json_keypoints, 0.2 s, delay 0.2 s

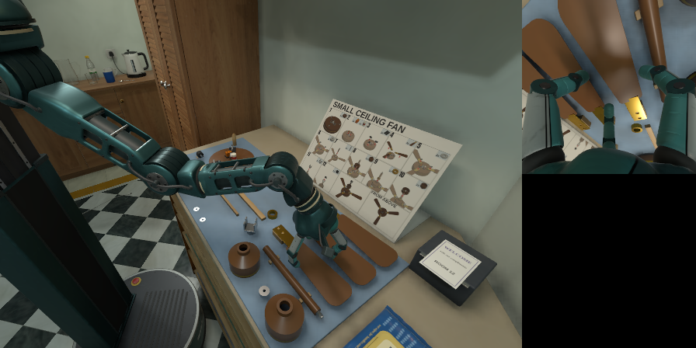R 682 -177 55, 10 5 -99, -88 47 -6, 78, tips 0 -43 152, 50 29 153, -36 21 152. Base. Camera 536 -562 566, 4 81 -58, 100 -7 -2
{"arm": {"points": [670.6, -183.9, 174.2, 725.5, -200.6, 58.0, 638.8, -154.4, 52.0], "thumb": [0.0, -42.6, 152.4], "index": [50.1, 28.9, 152.6], "middle": [-36.4, 21.0, 152.2]}, "base": [0.0, 0.0, 0.000]}

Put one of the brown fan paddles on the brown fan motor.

{"arm": {"points": [668.2, -185.3, 151.1, 723.3, -202.1, 34.8, 636.5, -155.5, 28.8], "thumb": [0.0, -42.8, 152.5], "index": [50.1, 29.1, 152.6], "middle": [-36.2, 20.6, 152.3]}}
